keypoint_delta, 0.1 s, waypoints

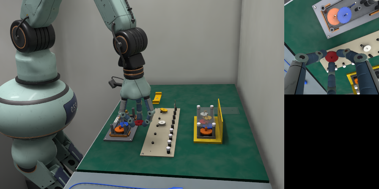R -44 395 741, 1 100 0, 90 0 43, 27, tips 0 -22 146, 19 11 146, -18 11 146. Base. Camera 475, -3 38 92, 100 8 0

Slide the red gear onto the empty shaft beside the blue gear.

R475493539512500504481500500t500505498i494497498m504497498 B500500500
